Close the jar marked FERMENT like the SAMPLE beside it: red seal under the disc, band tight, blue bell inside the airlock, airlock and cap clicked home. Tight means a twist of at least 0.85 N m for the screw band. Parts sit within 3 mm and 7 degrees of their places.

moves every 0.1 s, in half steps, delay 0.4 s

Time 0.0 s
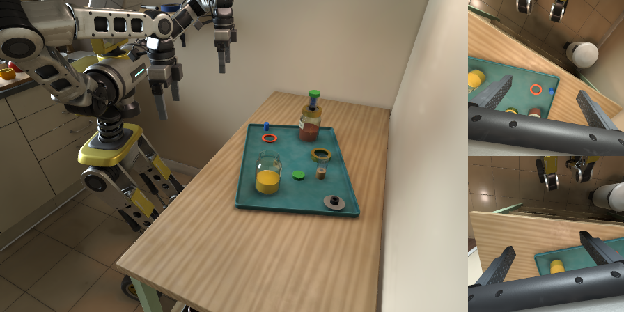C535 R454587431500600500511500599110e403524381 L491581502500600500512500599110e466537569

hold
B500500497
B502500490
B504500480
B505500470
B507500460
R497500499 L499500498 B508500451
R499500498 B510499443
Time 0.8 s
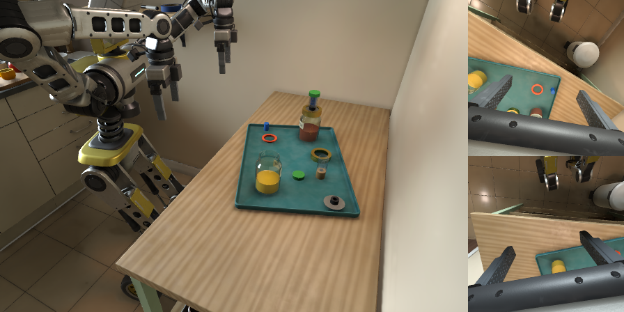C535 R454587430500600500513500599110e402524381 L492581500500600500513500599110e467537568

B511499437
B512499431
B512499425
L499500498 B513499421
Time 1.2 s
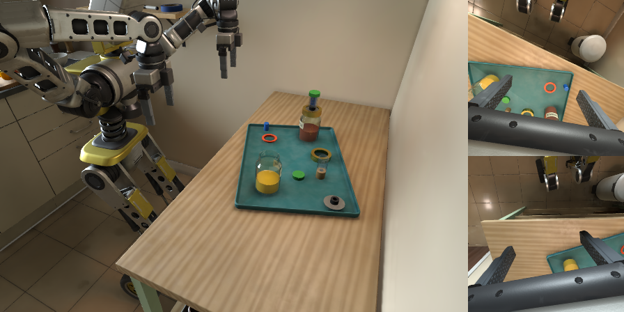C535 R449587422500600500526500597110e393524380 L495581487500600500526500597110e479537559

B514499419
B514499418
B514499418
B513499420
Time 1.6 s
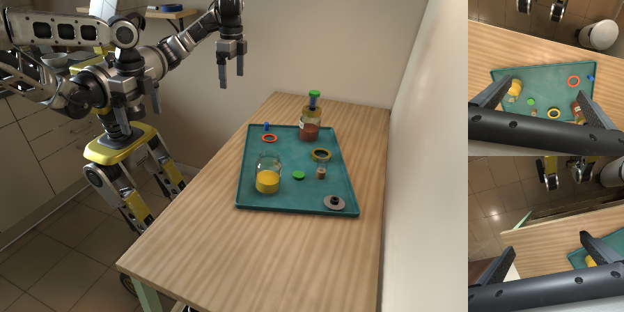C535 R439587410500600500545500589110e375524381 L498581464500600500545500589110e496537538

B513499423
B513499427
B512499432
B510500438
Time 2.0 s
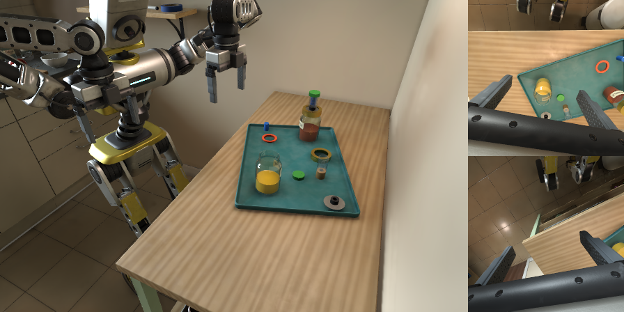C535 R424587400500600500566500576110e356524386 L494581437500600500566500575110e510537510

B509500445
L501498502 B508500453
L503500501 B506499463
B505500473
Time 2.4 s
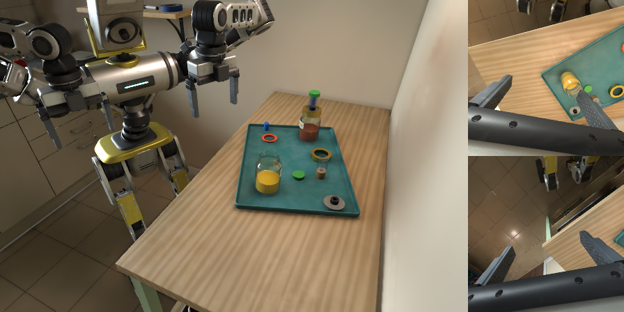C535 R410587393500600500580500560110e340524395 L486581415500600500580500560110e517537482

B503500482
R503500501 L503500501
L501500502
hold
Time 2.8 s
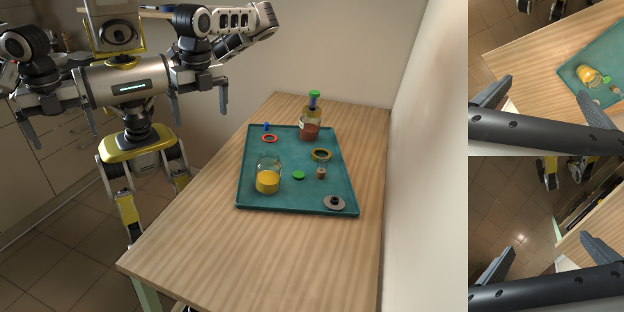C535 R400587391500600500587500549110e330524403 L479581403500600500587500549110e519537464

hold
hold
L511510515500496500500
L523520534500494500500
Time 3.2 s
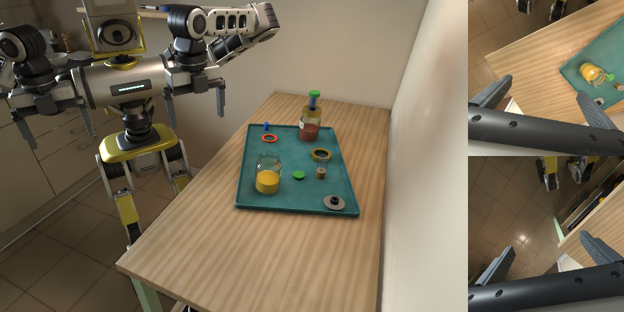C535 R399587391500600500588500547110e328524405 L478581401500600500588500547110e519537460

L541530554500490500500
L554534568500486500489
L562536578500484500500e546532587
L567536580500484500478e541538595
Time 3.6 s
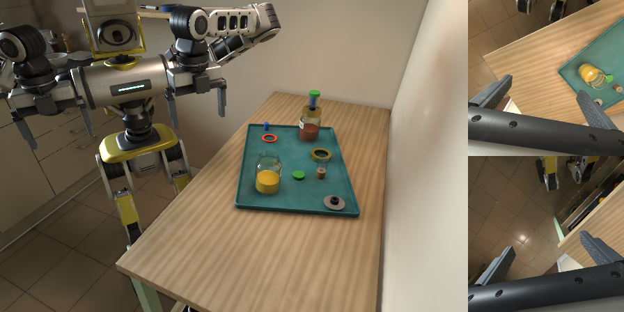C535 R399587391500600500588500547110e329524405 L479582403500600500587500549110e520538461

L569536579500484500500e536548598
L570536581502482499475e529556597
L568534582502482499500e521560598
L564536583502484499477e513566599
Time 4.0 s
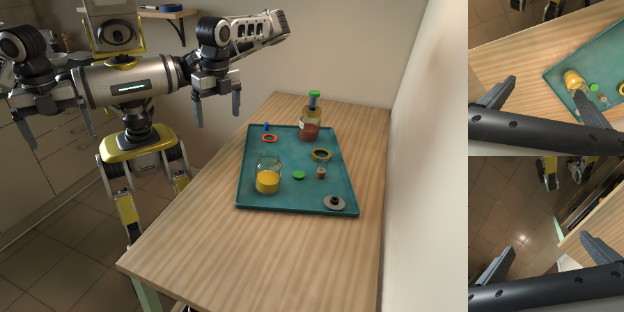C535 R399587391500600500588500547110e328524405 L491590418500600500582500557084e529544475

L563540584502484499500
L560544583502484499484
L558546584500482500500
L554548585500482500500
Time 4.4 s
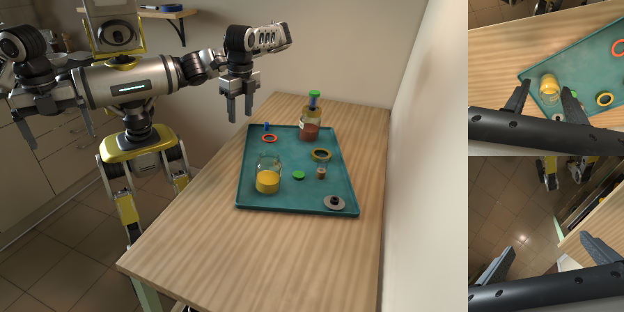C535 R399587391500600500588500547110e328524405 L505597436500600500574500567037e535555497

L551552587502484499500
L546554585502484499500
L541558585502484499500e437564580
L537562586502484499500e425540587
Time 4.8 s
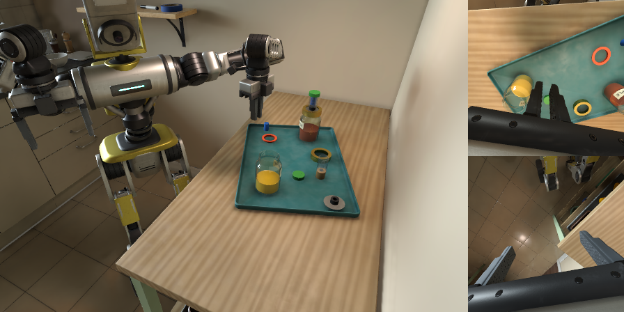C535 R399587391500600500588500547110e328524405 L518607453500600499565501576013e534573518

L533566586502482499500e418510583
L530568583500482500500e415492576
L525568577499484498500e419484564
L519568568501486497500e431490547
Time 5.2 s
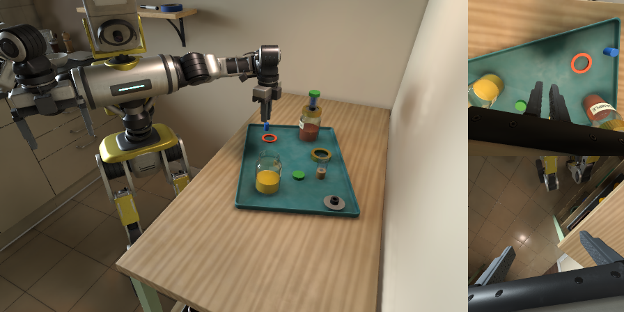C535 R399587391500600500588500547110e328524405 L527619472500600500556501583013e523590536

L510558548502488499500e455502526
L506544528500492500500
L503524512
hold
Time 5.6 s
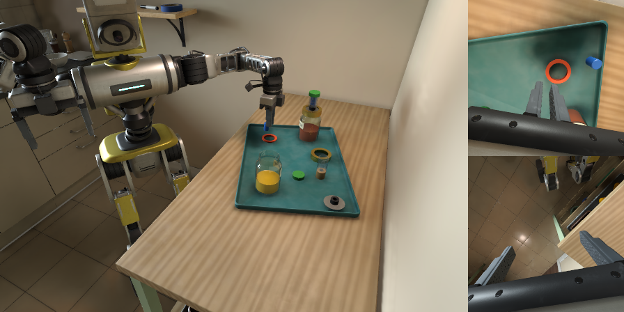C535 R399587391500600500588500547110e328524405 L533634489500600500545500589013e505590553

hold
hold
L499514498
L499530498
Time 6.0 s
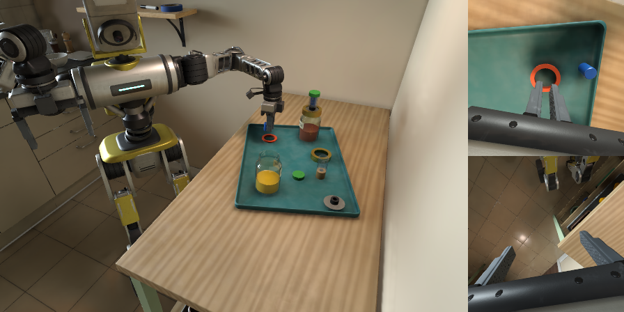C535 R399587391500600500588500547110e328524405 L534641494500600500541500591013e498590557

L499538498
L499536498e500504500
L498528501e499508498
L500520500
L500514500
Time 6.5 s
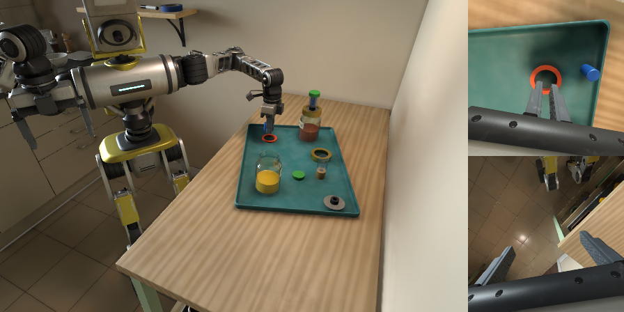C535 R399587391500600500588500547110e328524405 L534644494500600500541500591013e498590557

L500510500
L500506500
L500502500500500500510
hold
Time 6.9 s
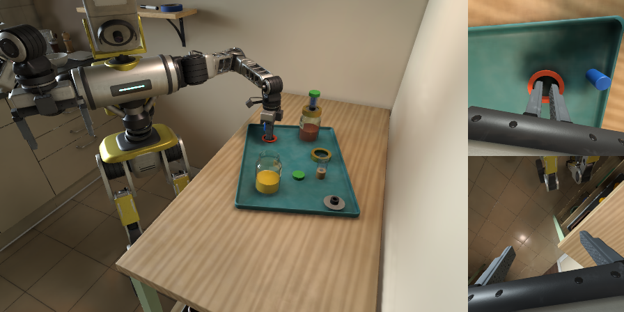C535 R399587391500600500588500547110e328524405 L534651494500600500541500591013e498591557

hold
hold
hold
L500496500
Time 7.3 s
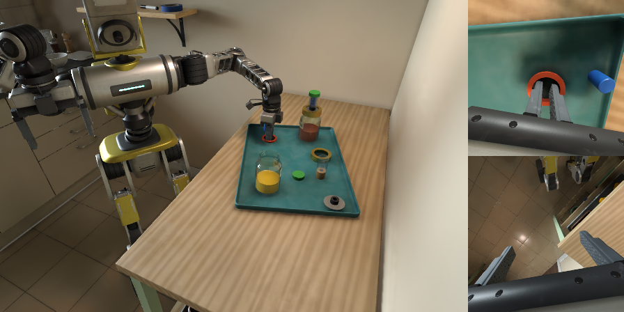C535 R399587391500600500588500547110e328524405 L534652494500600500541500591021e498590556

L500490500
L500480500
L498468496500498500500
L498454479500492500500e516502491
L496444460500488500500e535502480
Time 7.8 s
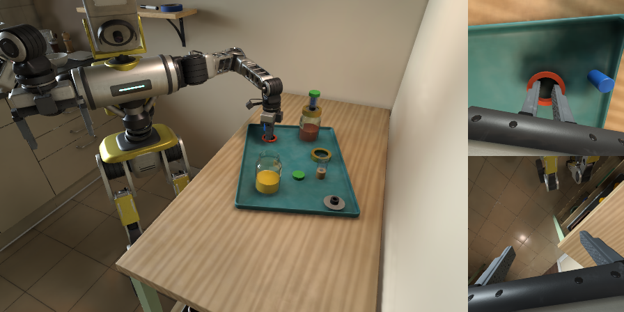C535 R399587391500600500588500547110e328524405 L534652494500600500541500591021e498590556

L493438440500482500500e558496464
L489434424500478500500e574488450
L489434413500478500500e584482437
L489440409500478500500
